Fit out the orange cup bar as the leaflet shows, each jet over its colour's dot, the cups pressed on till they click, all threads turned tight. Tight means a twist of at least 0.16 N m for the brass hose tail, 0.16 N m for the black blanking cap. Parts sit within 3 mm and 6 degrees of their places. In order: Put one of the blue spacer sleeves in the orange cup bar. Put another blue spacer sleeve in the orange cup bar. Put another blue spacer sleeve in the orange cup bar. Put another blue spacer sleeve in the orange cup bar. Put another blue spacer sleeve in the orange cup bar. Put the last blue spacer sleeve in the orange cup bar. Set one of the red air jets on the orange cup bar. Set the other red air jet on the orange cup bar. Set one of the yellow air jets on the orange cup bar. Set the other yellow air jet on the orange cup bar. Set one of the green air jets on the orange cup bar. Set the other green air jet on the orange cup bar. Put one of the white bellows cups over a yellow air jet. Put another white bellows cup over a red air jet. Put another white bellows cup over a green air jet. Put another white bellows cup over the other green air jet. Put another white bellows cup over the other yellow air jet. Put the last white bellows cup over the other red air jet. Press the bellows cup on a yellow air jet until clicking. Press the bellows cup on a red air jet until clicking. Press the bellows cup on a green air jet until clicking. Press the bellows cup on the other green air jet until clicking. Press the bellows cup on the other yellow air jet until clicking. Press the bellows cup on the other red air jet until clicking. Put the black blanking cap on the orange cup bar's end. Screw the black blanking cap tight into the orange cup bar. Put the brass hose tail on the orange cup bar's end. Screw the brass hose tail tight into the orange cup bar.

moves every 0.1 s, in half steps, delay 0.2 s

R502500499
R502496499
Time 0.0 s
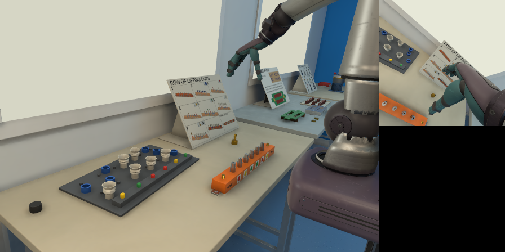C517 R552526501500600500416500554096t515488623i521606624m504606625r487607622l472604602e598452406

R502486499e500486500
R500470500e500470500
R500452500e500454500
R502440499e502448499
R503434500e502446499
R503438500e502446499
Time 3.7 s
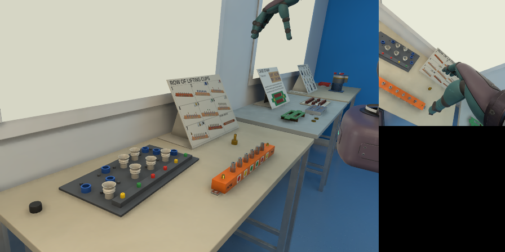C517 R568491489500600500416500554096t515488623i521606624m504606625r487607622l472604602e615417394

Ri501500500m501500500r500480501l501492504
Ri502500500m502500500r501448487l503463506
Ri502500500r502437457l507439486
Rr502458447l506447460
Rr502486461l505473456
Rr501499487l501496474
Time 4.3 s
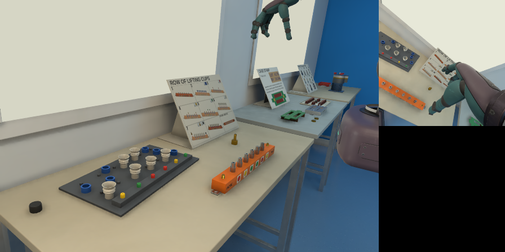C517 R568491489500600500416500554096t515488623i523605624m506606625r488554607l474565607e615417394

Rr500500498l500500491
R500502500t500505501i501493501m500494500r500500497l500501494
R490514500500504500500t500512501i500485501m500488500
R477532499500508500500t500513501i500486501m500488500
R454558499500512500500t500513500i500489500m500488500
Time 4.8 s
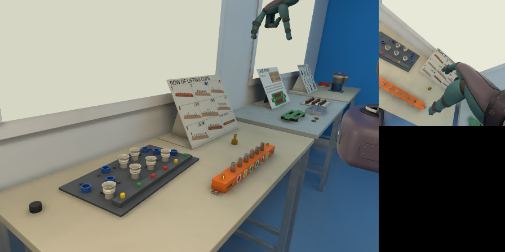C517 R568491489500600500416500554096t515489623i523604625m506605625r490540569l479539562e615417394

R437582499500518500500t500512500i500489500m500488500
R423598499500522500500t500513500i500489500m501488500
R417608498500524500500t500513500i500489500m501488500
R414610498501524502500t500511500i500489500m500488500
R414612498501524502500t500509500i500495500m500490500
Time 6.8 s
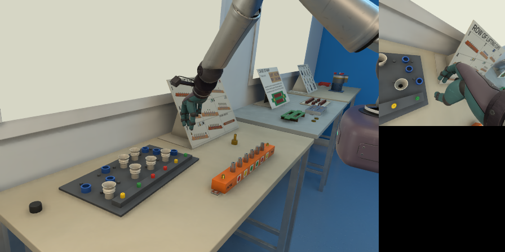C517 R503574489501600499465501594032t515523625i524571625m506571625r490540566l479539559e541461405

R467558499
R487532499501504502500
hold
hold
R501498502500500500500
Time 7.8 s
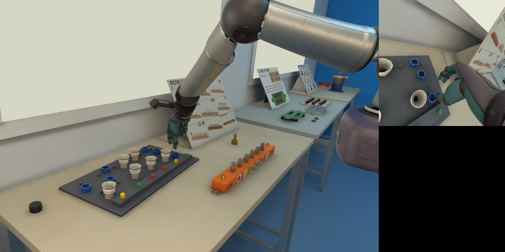C517 R492591489500600500475500597032t515523625i524571625m506571625r490540566l479539559e530487397

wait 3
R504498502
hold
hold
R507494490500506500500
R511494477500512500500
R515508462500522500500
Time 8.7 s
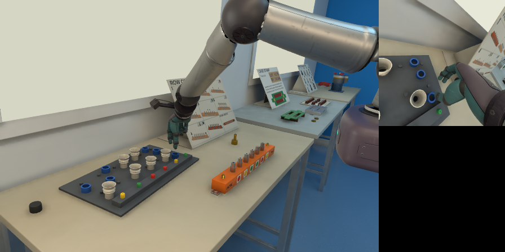C517 R492591489500600500475500597032t515523625i524571625m506571625r490540566l479539559e530487397

R517524458500526500500
R514538468500522500500
R508542484t500507500i500496500m500496500
R505532496500506500500
R503520500t500507500i500496500m500496500
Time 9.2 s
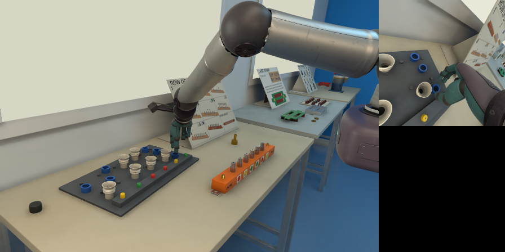C517 R494594482500600500488500599032t515523625i524571625m506571625r490540566l479539559e529494386

Rt500505499i500496500m500496500
Rt500500499i499500500m500496500
Rt500501500m500501500
Rt501507498i499497499m500499499r500500499
Rt501512497i500495499m500497499r500500497l500500497
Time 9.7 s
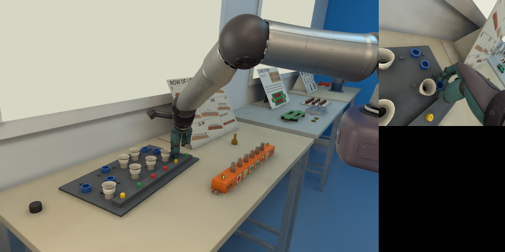C517 R494598482500600500491500600022t515529624i524567626m506565625r490540566l479539559e529498386

Ri500494499l501500497
R506490501t501509498m500496499r500500497
R508474501r500500497l501501498
R522456504500498500500l501501498
R549442509500496500500r500500497l500500498
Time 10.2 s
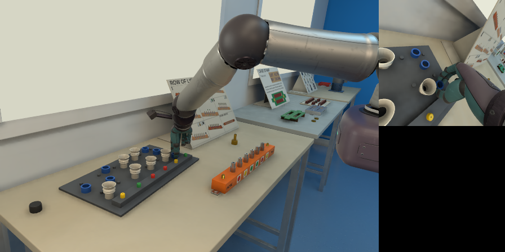C517 R494598482500600500491500600020t515532624i524567626m507565625r490540563l479539557e529498386

R581440516500494500500r500500497l500500498
R609450520500494500500
R625464523498494501500r500501497l500501498
R633476522500494500500
R633480522500492500500
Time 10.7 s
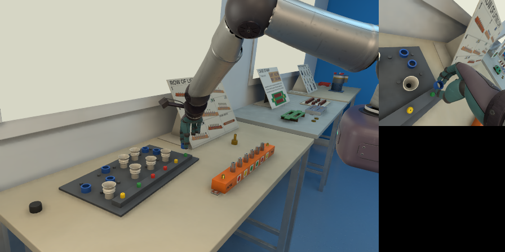C517 R505588484500600500488500599020t515531624i524567626m507565625r491540559l479540553e531481390

R633480522500492500500r499501499l500501499
R633480522500492500500
R631478523500492500500
R630480522500492500500r500502499
R630480522498492501500
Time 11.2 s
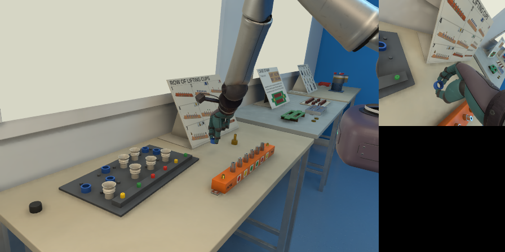C517 R533583489500600500483500599020t515531624i524567626m507565625r490542557l478542551e547456418

R631482521498494501500
R633482522498494501500
R627488521500494500500
R619498520500494500500
R595510515500494500500
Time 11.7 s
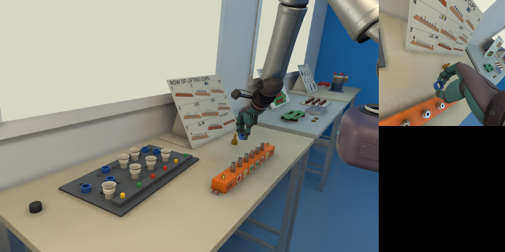C517 R560580493500600500478500598020t515531624i524567626m507565625r490543556l478542551e573444440

R563522508
R532524504
hold
hold
R502500499
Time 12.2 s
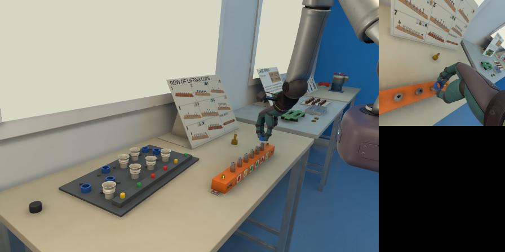C517 R578582496500600500475500597020t515531624i524567626m507565625r490543556l478542551e589444451

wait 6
R500498497
hold
hold
R500500497
R498500497
R498502497
R498504497
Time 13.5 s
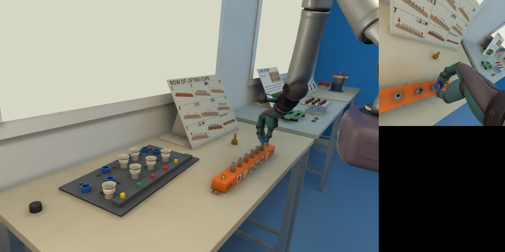C517 R578583496500600500475500597020t515531624i524567626m507565625r490543556l478542551e589445452

R500506497
R502510499
R502512499
R502514499
R502514499
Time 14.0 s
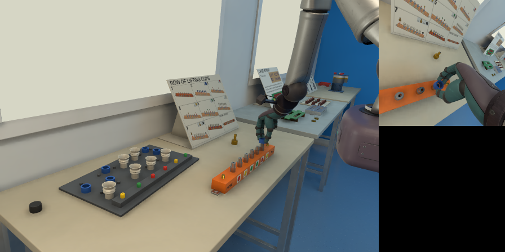C517 R577584496500600500475500597020t515531624i524567626m507565625r490543556l478542551e588446452

R502514499
R502514499
R500514497
R500512497
R500514497
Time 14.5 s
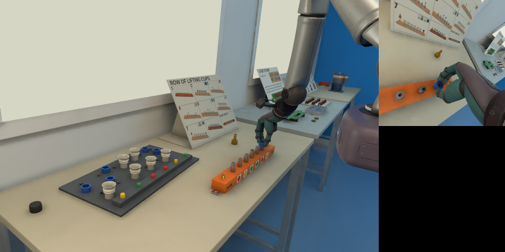C517 R577587496500600500475500597020t515531624i524567626m507565625r490543556l478542551e587449455

R502514499
R502514499
R502512499
R500510497
hold
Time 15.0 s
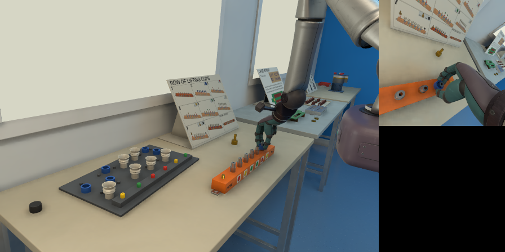C517 R577590496500600500475500597020t515532624i524567626m507565625r490543556l478542551e586452457

Rt501507498i499493498m499496498
hold
hold
Ri499495499m500497499
R500498497500498500500t501503500i500498500m500499500
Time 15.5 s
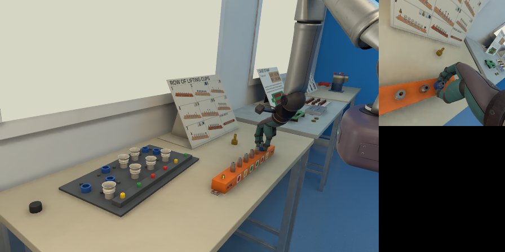C517 R577591496500600500475500597019t514531624i524567625m506564624r490543556l478542551e586453457

Rt500499500i500501500m500501500
R500494497t500497500i500502500m500503500
R499480498500498500500t500496500i500504500m500504500
R490464497t500496500i500504500m500504500
R462452495501498502500t500495500i500502500r500499501l500500501
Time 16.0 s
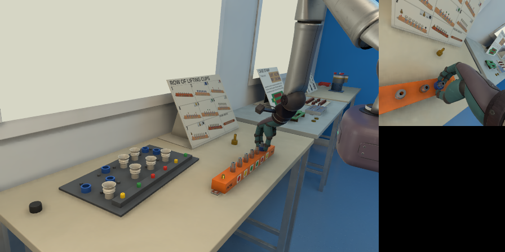C517 R577591496500600500474500597024t514529624i524569626m506567625r490543556l478542551e586453457

R429450495501496502500t501496500i500499500r500498503l501498503
R397464491500494500500i500499500r500498506l501497504
R379482490r500500505l501498505
R367496488500494500500r500499503l500499504
R365504487r500500502l500500503
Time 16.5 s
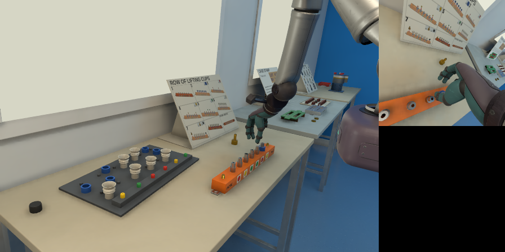C517 R565583495500600500471500596032t515524624i524571626m506570625r490541560l479539555e582446449

R365506487500494500500m501501501r500500502
R365508487500494500500r500500502l500500502
R365508487500494500500r500500502
R365508487501494502500
R365508487501494502500r500499501
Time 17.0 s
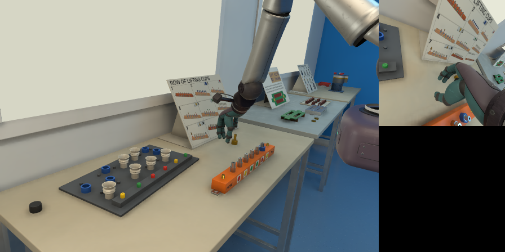C517 R537584493500600499468501595033t515523624i524571626m507571626r490541564l478539559e562451436

R365508487501494502500r500499501
R365508487
R366508489500494500500
R366508489
R366508489502494499500
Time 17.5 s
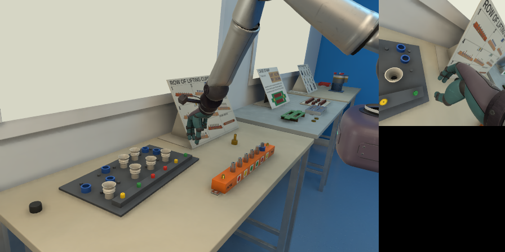C517 R508586491500600499464501593033t515523624i524571626m507571626r490540566l478539559e543463419

R373510489503494500500
R386512489501494502500
R417516491
R448518496
R476514498
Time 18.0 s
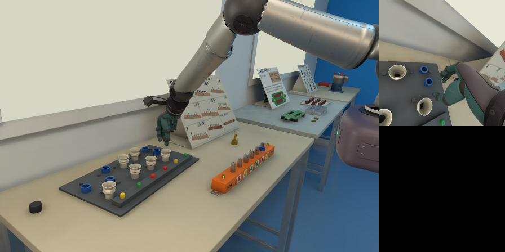C517 R481589488500600500460500592033t515523624i524571626m507571626r490540566l478539559e532482404

hold
hold
hold
hold
hold
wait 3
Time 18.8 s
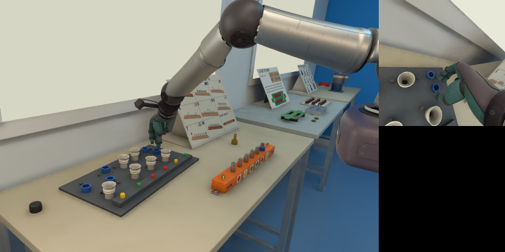C517 R476591488500600500460500592033t515523624i524571626m507571626r490540566l478539559e530489403

R504498502
R505498504
hold
hold
R503498500
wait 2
R503510500
R504522502
R504536502
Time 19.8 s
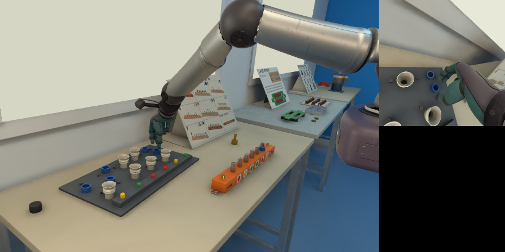C517 R476591488500600500460500592033t515523624i524571626m507571626r490540566l478539559e530489403

R504538502t500505500i500494500m500494500
R503530500
R503518500i500494500m500494500
Rt500504500i500494500m500494500
Rt500499500i500494500m500494500
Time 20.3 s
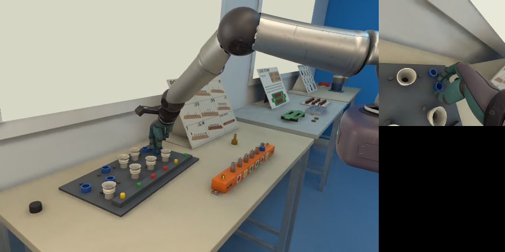C517 R476597488500600500460500592025t515527624i524567626m507567626r490540566l478539559e529493404

Rt500503499i499498499m500498499
Rt501509498i499497499m499497498r500500499l501500499
Rt502516496i499496498m499496497r500500497l501500497
Rt502516496i499494498m499495497
R506490501t501515496i499492498m500493498r500500497l501500497
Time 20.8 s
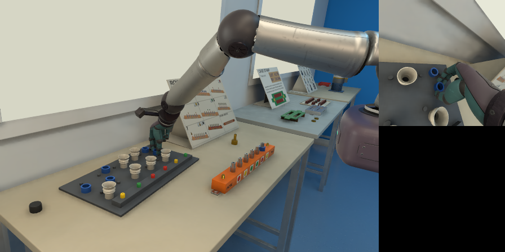C517 R476598488500600500460500592020t515528624i524563626m506563626r490540565l479539559e529494404

R508472501r500500497l501501497
R528452502
R560438501m500493497r500500497l500500498
R596440499r500500497l500500498
R623452499
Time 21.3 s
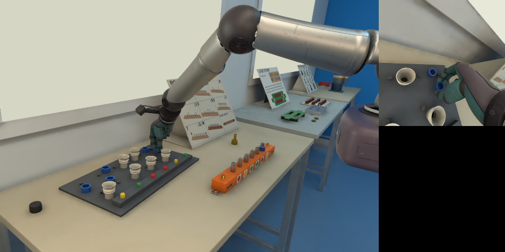C517 R477595488500600500460500592019t515529624i524563626m506563626r490540561l479540555e530491404

R639468498
R645478498r499501499l500501499
R645480496
R644480497499502498500
R644480497r500501499l500501499
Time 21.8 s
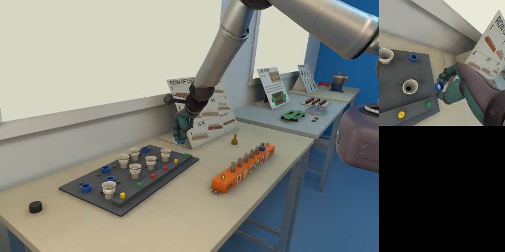C517 R501586488500600500460500592019t515529624i524563626m506563626r490540558l479540552e540466413

R644482497
R644482497500500500500
R644482497i498492497r500502499
R644482497
R644482497
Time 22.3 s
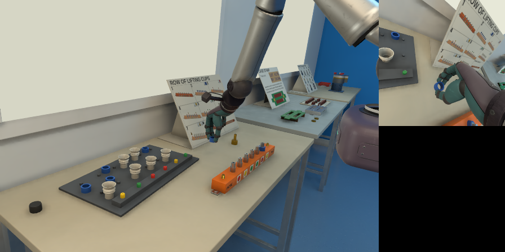C517 R531582488500600500461500592019t515529624i524563626m506563626r490541557l478541551e559450431

R641488496
R634496497
R609510497
R572522497
R538526497
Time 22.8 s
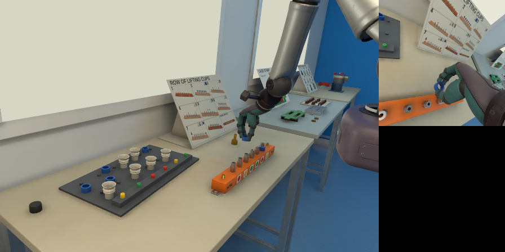C517 R560579488500600500461500592019t515529624i524563625m506563625r490543556l478541551e581442444

hold
R506508498500502500500
hold
hold
hold
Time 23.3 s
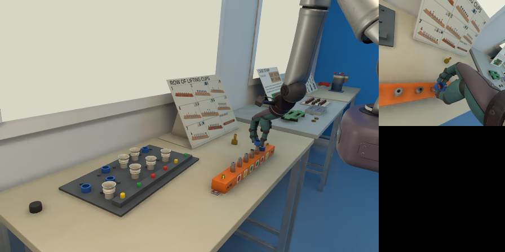C517 R570583487500600500461500592019t515529624i524563625m506563625r490543556l478541551e587445450

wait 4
R499500498
hold
hold
hold
R502498499
hold
hold
hold
R503500498
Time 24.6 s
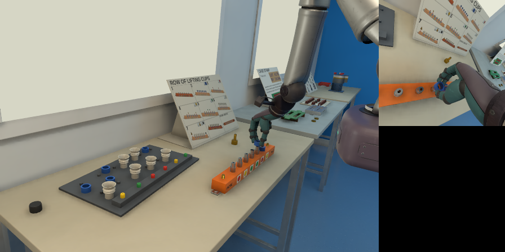C517 R569583487500600500462500592019t515529624i524563625m506563625r490543556l478541551e586445450

R502502496
R502504496
R502506496
R502508499
R502512499
R502514499
R502514499
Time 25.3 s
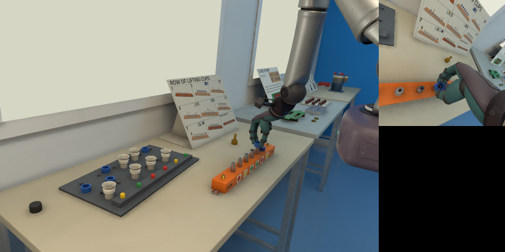C517 R570584487500600500462500592019t515529624i524563625m506563625r490543556l478541551e586446451

R502514499
R502514499
R502514499
R502514499
R502514499
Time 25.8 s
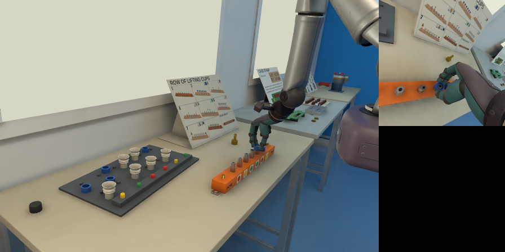C517 R570588487500600500462500592019t515529624i524563625m506563625r490543556l478541551e585448453

R502514499
R502514499
R502512499
hold
hold
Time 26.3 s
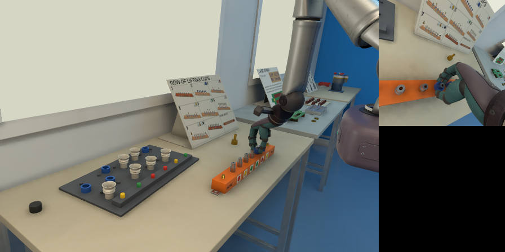C517 R570591487500600500462500592019t515529624i524563625m506563625r490543556l478541551e584451455

hold
Ri499493498m500494498
Rt501507498i499497499m500497499
R502500499500498500500t500499500i500501500m500501500
R502498499t500497500i500502500m500502500
R502494499t500496500i500504500m500504500
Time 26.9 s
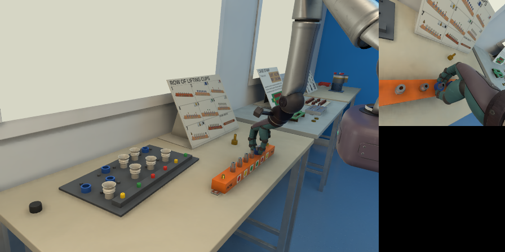C517 R570592487500600500462500592019t515529624i524563625m506563626r490543556l478541551e584452456

R497478500500498500500t500494500i500507500m500508500r500498502l500499501
R489462498t500496500m500506500r500499504l500499503
R458452501500498500500t500499500r500497504l501497504
R425450503500498500500r500499506l501499505
R391466503r500500504
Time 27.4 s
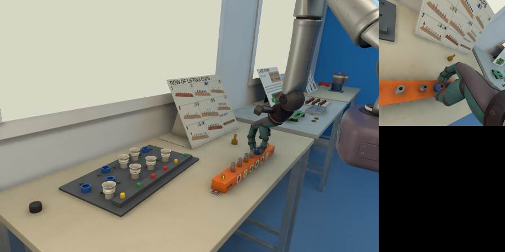C517 R569589487500600500460500592033t515522624i524570626m506571626r490542558l478541552e584450454

R374482503500496500500r500500504l500500503
R364498503
R362504504r500500502l500500502
R361506502501498502500r500500502
R361508502501496502500
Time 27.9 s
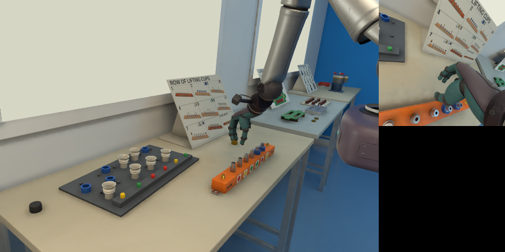C517 R548583488500600500459500591033t515523624i524571626m506571626r490540564l479539558e572447442

R362508504
R362508504500496500500
R360508505
R360506505
R360506505501496502500
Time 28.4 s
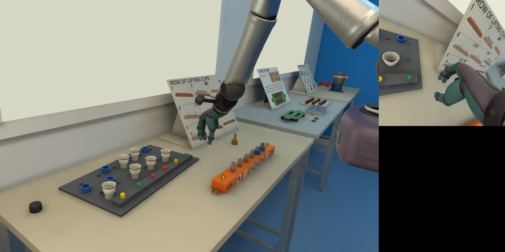C517 R519585489500600500457500590033t515523624i524571626m506571626r490540566l478539559e552455429

R362506504
R363508506501496502500
R363508506
R369510504
R381512503501498502500
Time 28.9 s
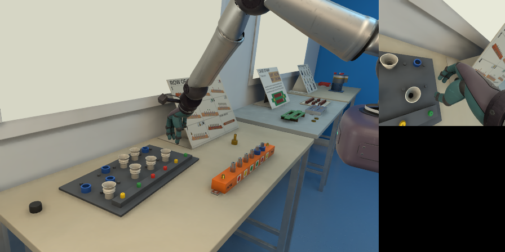C517 R489587490500600499455501589033t515523624i524571626m506571626r490540566l478539559e536473412

R412516502
R444518501500498500500
hold
R493506500
hold
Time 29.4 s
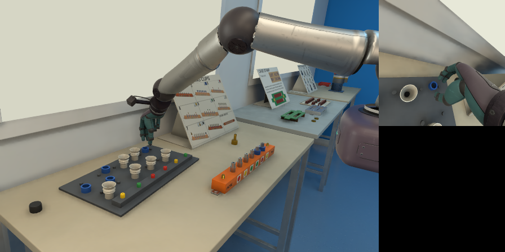C517 R466590491500600500454500589033t515523624i524571626m506571626r490540566l478539559e530493408

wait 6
R504498502
hold
hold
R504510502
R504522502
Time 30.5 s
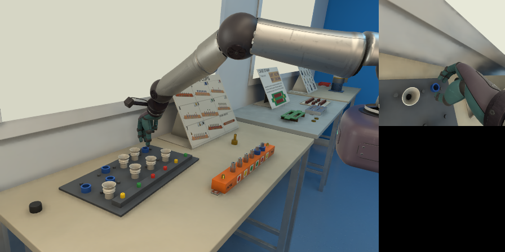C517 R465591491500600500453501588033t515523624i524571626m506571626r490540566l478539559e530495409

R504536502
R504538502t500505500i500494500m500494500
R504530502
R503516500501500502500i500494500m500494500
R503506500t500504500i500494499m500494499
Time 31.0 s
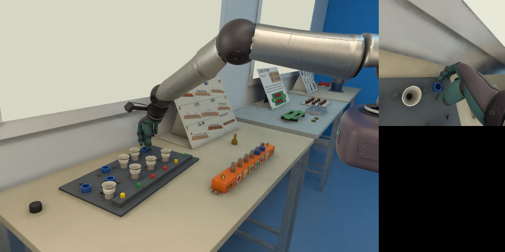C517 R465596491501600499453501588031t515524624i524570626m506570626r490540566l478539559e530499410

Rt500504500i500494500m500494500
Rt501501500i499499500m500499500
R503500500t501507498i499498499m500498498r500500499l500500499
Rt501512496i499495498m500495497r500500497l501500497
Rt501515496i499493498m499494497
